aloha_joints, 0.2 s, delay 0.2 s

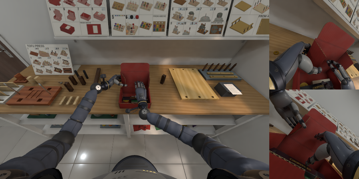R joints 28 19 -64 91 -65 -51 97, 610 -16 937, 83 11 -54, 54 7 84, 96, tips 15 -9 124, 21 106 124, 4 107 125, -12 107 122, -28 105 102. L joints 28 20 -22 83 71 -37 31, 652 73 989, 13 -92 -38, -99 -12 -5, 66, tips 17 -4 124, 21 -84 125, 4 -85 125, -13 -85 121, -28 -87 109. Torso joints 763. Base. Head 0 48. Camera 125 0 1473, 67 0 -74, 0 -100 0
[0.484, 0.357, -0.390, 1.446, 1.232, -0.648, 0.537, 0.69, 0.017, -0.004, 0.124, 0.021, -0.084, 0.125, 0.004, -0.085, 0.125, -0.013, -0.085, 0.121, -0.028, -0.087, 0.109, 0.483, 0.340, -1.118, 1.581, -1.127, -0.894, 1.699, 1.00, 0.015, -0.009, 0.124, 0.021, 0.106, 0.124, 0.004, 0.107, 0.125, -0.012, 0.107, 0.122, -0.028, 0.105, 0.102, 0.763, 0.000, 0.000, 0.000, 0.002, 0.836]

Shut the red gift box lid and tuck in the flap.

[0.476, 0.357, -0.381, 1.446, 1.213, -0.628, 0.546, 0.52, 0.013, -0.009, 0.124, 0.021, -0.084, 0.125, 0.004, -0.085, 0.125, -0.013, -0.085, 0.121, -0.028, -0.087, 0.109, 0.477, 0.334, -1.127, 1.546, -1.148, -0.889, 1.729, 1.00, 0.016, -0.037, 0.110, 0.022, 0.105, 0.124, 0.004, 0.106, 0.125, -0.012, 0.107, 0.121, -0.028, 0.105, 0.102, 0.762, 0.000, 0.000, 0.000, 0.004, 0.836]
